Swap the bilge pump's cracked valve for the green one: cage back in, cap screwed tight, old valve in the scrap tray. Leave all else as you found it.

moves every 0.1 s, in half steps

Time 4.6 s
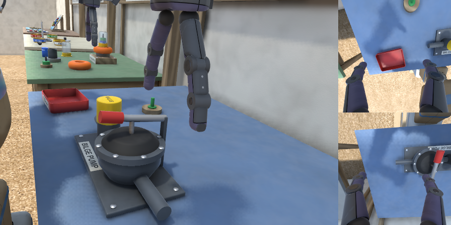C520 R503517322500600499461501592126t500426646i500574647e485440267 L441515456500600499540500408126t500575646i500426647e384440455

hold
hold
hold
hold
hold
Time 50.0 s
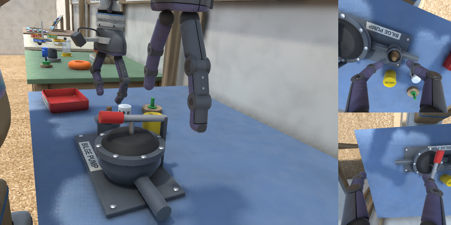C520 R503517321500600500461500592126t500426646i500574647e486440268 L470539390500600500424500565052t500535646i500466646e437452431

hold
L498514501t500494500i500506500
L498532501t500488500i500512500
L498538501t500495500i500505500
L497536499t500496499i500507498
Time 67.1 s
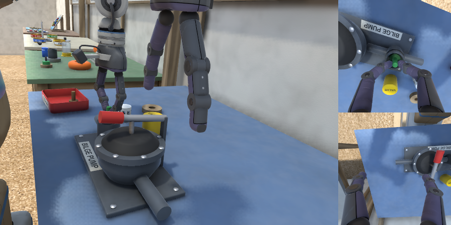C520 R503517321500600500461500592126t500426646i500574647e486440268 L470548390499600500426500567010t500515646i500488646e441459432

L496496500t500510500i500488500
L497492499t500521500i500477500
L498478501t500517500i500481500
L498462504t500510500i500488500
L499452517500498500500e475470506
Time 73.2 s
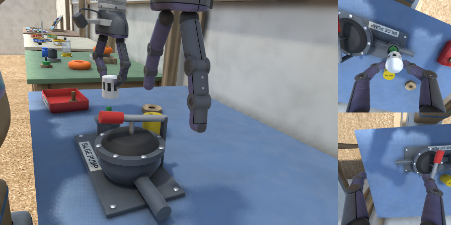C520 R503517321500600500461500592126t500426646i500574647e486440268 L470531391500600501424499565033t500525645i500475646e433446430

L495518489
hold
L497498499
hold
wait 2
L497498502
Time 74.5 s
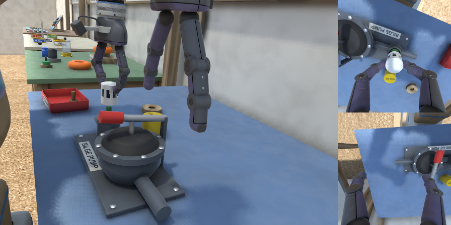C520 R503517321500600500461500592126t500426646i500574647e486440268 L470535390500600500424500565033t500525645i500475646e435449430

L496536500
L497532502
L497526502
L498518501
L497516499
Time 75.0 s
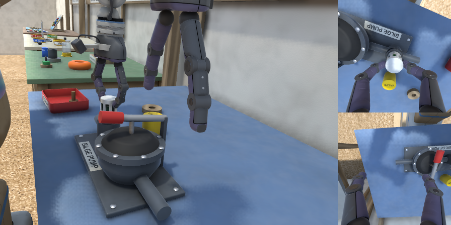C520 R503517321500600500461500592126t500426646i500574647e486440268 L470543390500600500424500565033t500525645i500475646e438453431

L497514499
L496508500
hold
hold
L498498501500502500500t500488497i500518495
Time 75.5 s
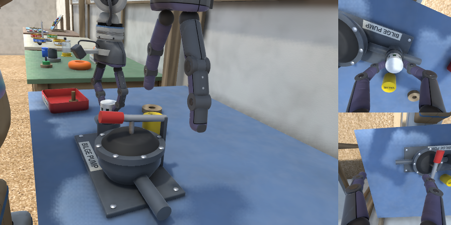C520 R503517321500600500461500592126t500426646i500574647e486440268 L470545390500600500424500565033t500525646i500475646e439455431

L498498501500504500500t500496499i500506499
L497498499500506500500t500501500i500499500
L497500499500506500500t500503500i500497500
L498498501t500505500i500495500
L498494501t500518500i500483500
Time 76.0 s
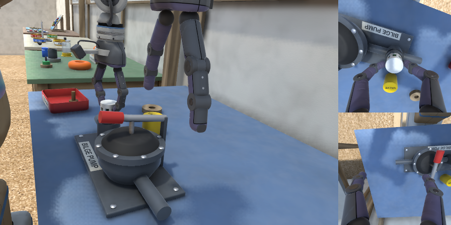C520 R503517321500600500461500592126t500426646i500574647e486440268 L470545390500600500427499568040t500528646i500471646e439455431

L496478500
L498464501t500511500i500489500
L504454507
L517454515500498500500e482476494
L539470532e491486494
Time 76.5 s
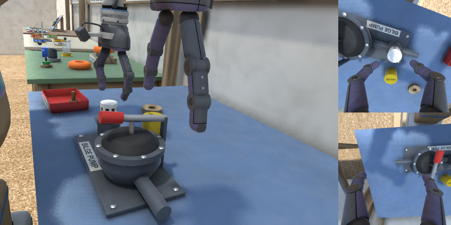C520 R503517321500600500461500592126t500426646i500574647e486440268 L473536392500600500426500568070t500544646i500457647e436450430

L560490547500498500500
L574510558
L578524560501496497500
L571540557
L561548549
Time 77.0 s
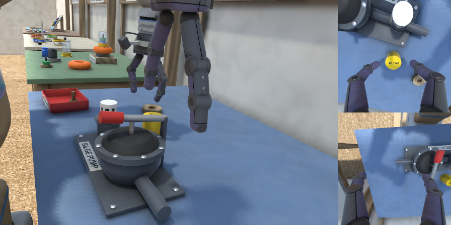C520 R503517321500600500461500592126t500426646i500574647e486440268 L491542406500600500425500566070t500544646i500457647e441455428

L541552536502498499500
L522548520
L506530506
hold
hold
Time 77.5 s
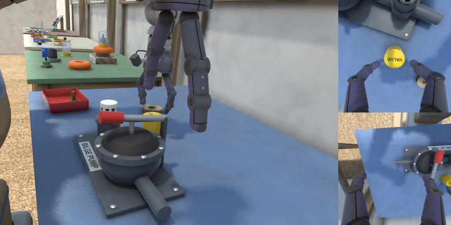C520 R503517321500600500461500592126t500426646i500574647e486440268 L496550410500600500424500565070t500544646i500457647e445462427

hold
L498508501
L498522501
L498536501
L497540502e510522501
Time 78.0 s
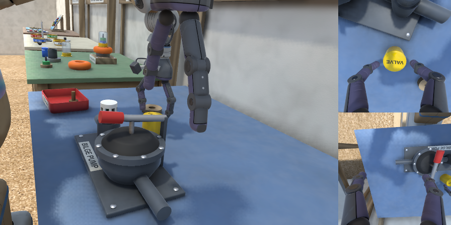C520 R503517321500600500461500592126t500426646i500574647e486440268 L496556410500600500424500565070t500544646i500457647e446465428

L497536502
L497528499
L497514499
hold
L496498500
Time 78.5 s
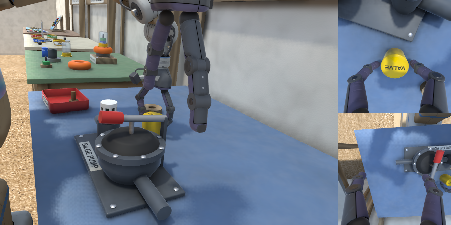C520 R503517321500600500461500592126t500426646i500574647e486440268 L496561410500600500424500565070t500544646i500457647e448468428

hold
Lt500495500i500505500
hold
Lt500495500i500505500
Lt500495500i500505500
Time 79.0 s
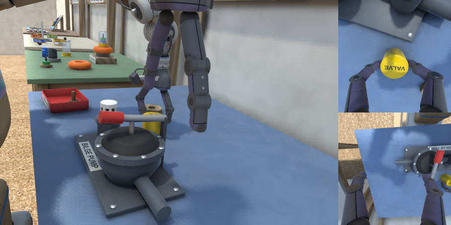C520 R503517321500600500461500592126t500426646i500574647e486440268 L496561410500600500424500565060t500539646i500462647e448468429

Lt500495500i500505500
Lt500495500i500505500
Lt500499500i500502500
Lt500486497i500522495
Lt500472491i500541485
Lt500463485i500552475
Li500550475
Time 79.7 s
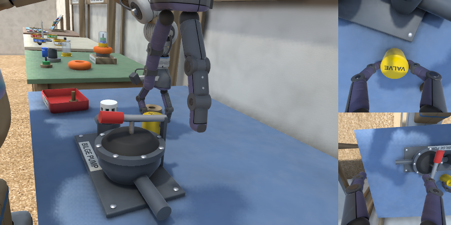C520 R503517321500600500461500592126t500426646i500574647e486440268 L496561410500600500424500565051t500534645i500466646e448468429

Lt500463485i500552474
hold
hold
L498482501
L497466499
L492446495
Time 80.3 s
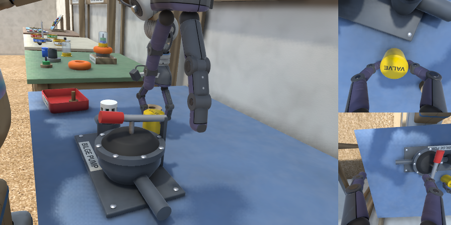C520 R503517321500600500461500592126t500426646i500574647e486440268 L496558410500600500424500565050t500533645i500466646e447466428

L486430492
L475416483
L463414474
L450418465e465446496
L442428460e465450496
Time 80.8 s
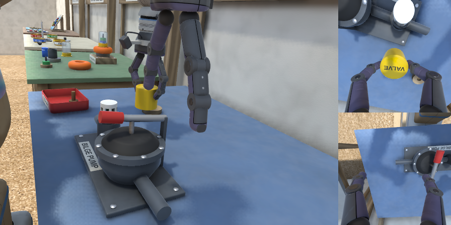C520 R503517321500600500461500592126t500426646i500574647e486440268 L489538405501600500424500565050t500533645i500466646e440454428

L434438454e467458500
L428448448e471466502
L432468451e478478502
L439486455
L457508468
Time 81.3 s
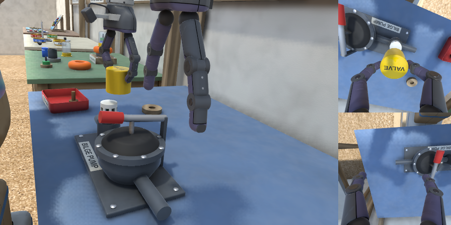C520 R503517321500600500461500592126t500426646i500574647e486440268 L473527392501600501424500565050t500533645i500466646e432445429

L475524483
L486520492
hold
hold
hold
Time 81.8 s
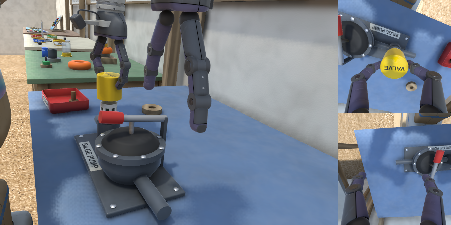C520 R503517321500600500461500592126t500426646i500574647e486440268 L470531390500600500424500565050t500533645i500466646e433447429

L497514499
L497530502
L497540502
L497542502
L497534499
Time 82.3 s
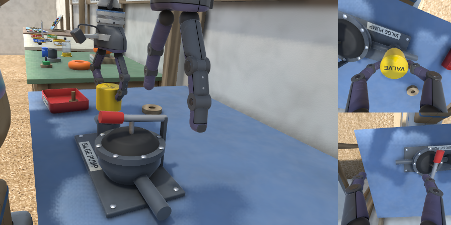C520 R503517321500600500461500592126t500426646i500574647e486440268 L470539390500600500424500565050t500533645i500466646e437451431

L497524499
L497516499
L498512501
L498506501
hold
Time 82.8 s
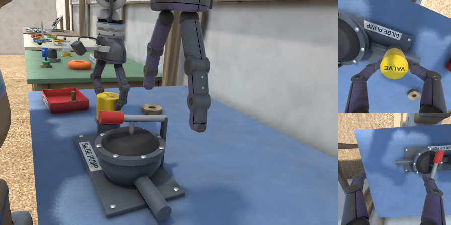C520 R503517321500600500461500592126t500426646i500574647e486440268 L470543390500600500424500565050t500533645i500466646e439454431

hold
L496502500500544500500e497492495
L496502500500588500500
L497502499500608500500
L497502499500612500500e494488487
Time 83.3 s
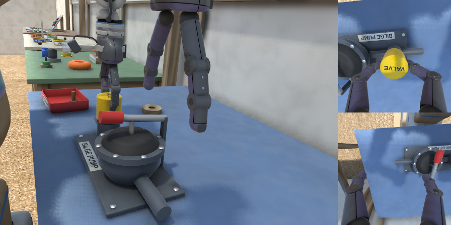C520 R503517321500600500461500592126t500426646i500574647e486440268 L470543390500600500465500594050t500533645i500466646e438452430

L497502499500610500500
L496502500500612500500
L496502500501612502500
L496502500501610502500e494486483
L494502499500608500500
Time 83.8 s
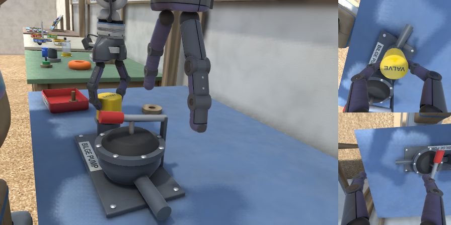C520 R503517321500600500461500592126t500426646i500574647e486440268 L470544390500600500551500586050t500533645i500466646e435448427

L494502499500608500500
L496502500500610500500
L496502500500612500500e495488484
L496502500500612500500
L496502500500610500500
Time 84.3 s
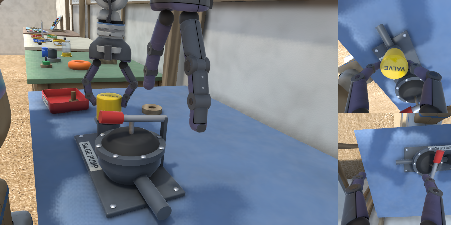C520 R503517321500600500461500592126t500426646i500574647e486440268 L470544390500600500600500495050t500533645i500466646e433445424

L496502500500610500500
L496502500500610500500e493488481
L496502500500612500500
L496502500500612500500
L496502500500612500500
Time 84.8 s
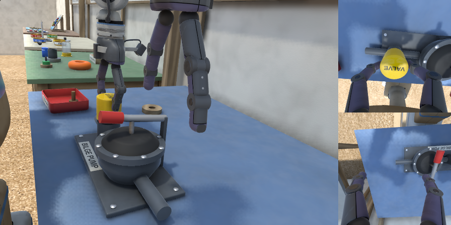C520 R503517321500600500461500592126t500426646i500574647e486440268 L470544389500600500551500414050t500533645i500466646e431441419

L497502502500610500500
L497502502500610500500e500500496
L497502502500612500500e505506504
L497502502500612500500
L497502502500602500500
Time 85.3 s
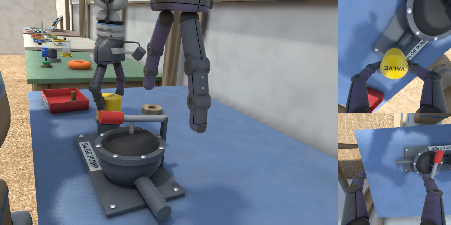C520 R503517321500600500461500592126t500426646i500574647e486440268 L470544389500600500456500410050t500533645i500466646e431441418

L498502501500566500500
L498502501500528500500
hold
hold
L498502501500498500500t500472491i500542483
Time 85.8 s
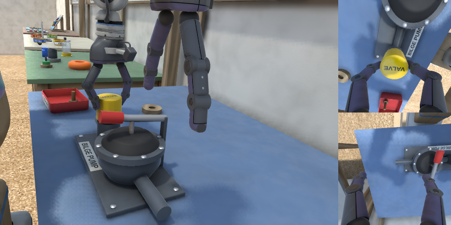C520 R503517321500600500461500592126t500426646i500574647e486440268 L470544389500600500432500427050t500533645i500466646e430440417

L498502501500496500500t500490498i500516497
L498502501500496500500t500501500i500499500
L498502501500488500500t500503500i500497500
L498500501500452500500t500504500i500496500
L497498499500414500500t500506500i500495500
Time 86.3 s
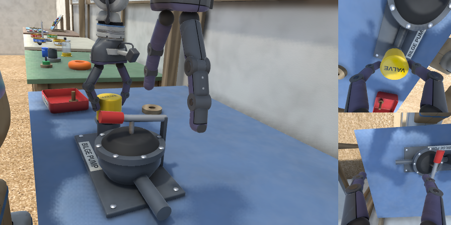C520 R503517321500600500461500592126t500426646i500574647e486440268 L470544389500600500444500417057t500537645i500463646e431441418

L496496500500396500500t500506501
L496496500500392500500t500503501
L498498501500390500500
L498498501502390499500
L496498500502392499500e509512511
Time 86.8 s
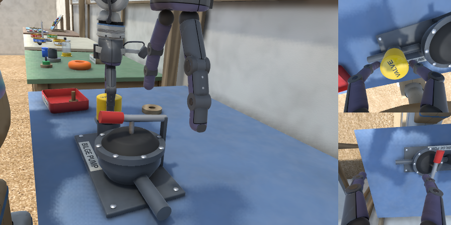C520 R503517321500600500461500592126t500426646i500574647e486440268 L470544389500600500536500407066t500542646i500459646e433444423

L497496499500388500500
L498496501500388500500
L498498501500390500500
L496498500502390499500e508512509
L496498500502392499500
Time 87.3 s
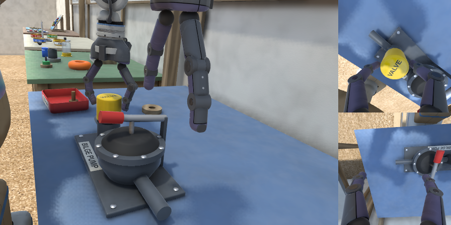C520 R503517321500600500461500592126t500426646i500574647e486440268 L470544390500600500598500480066t500542646i500459646e435448427

L497496499500390500500
L498496501500392500500
L498498501500390500500e509512506
L497498499500392500500
L497498499500392500500
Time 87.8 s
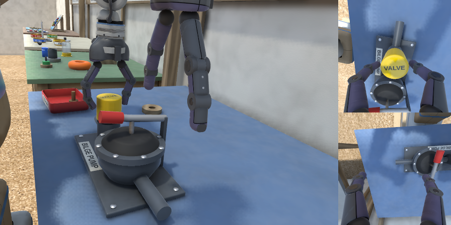C520 R503517321500600500461500592126t500426646i500574647e486440268 L470544389500600500569500572066t500542646i500459646e437451429

L497498499500392500500
L498498501500392500500
L497496502500390500500e506512506
L496496500500392500500
L497496499500390500500
